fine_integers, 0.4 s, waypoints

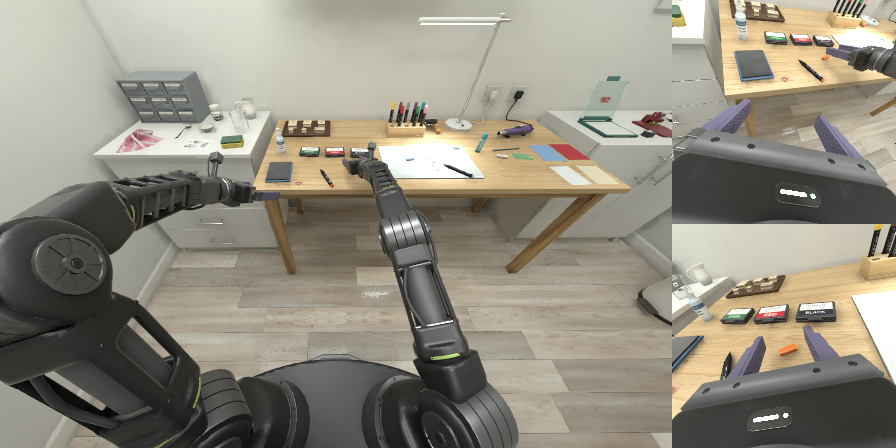R 915 -78 58, 90 26 -36, 27 -96 0, 66. L 632 243 124, 73 -34 -60, -42 -91 0, 110. Camera 52 0 592, 68 0 -74, -1 -100 0
91514,-7800,5844,-24441,-3400,-16780,6624,63174,24322,12440,25858,-5701,12936,10959

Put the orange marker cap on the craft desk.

93668,-7134,1706,-24446,-3395,-16775,6624,63224,24324,12379,25856,-5698,12931,10959
